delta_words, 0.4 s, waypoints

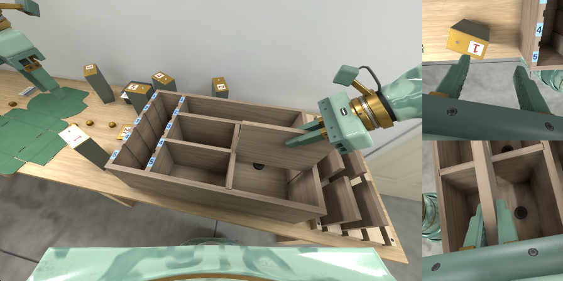R 191 289 209, -61 78 12, 20 1 98, 12. L -377 220 304, 1 100 0, 88 -1 -47, 58. Base. Head 0 54. Camera 548, 0 81 58, 100 0 0

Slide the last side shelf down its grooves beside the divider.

R down 65 tipaway 0 close 12 L right 0 B500500500
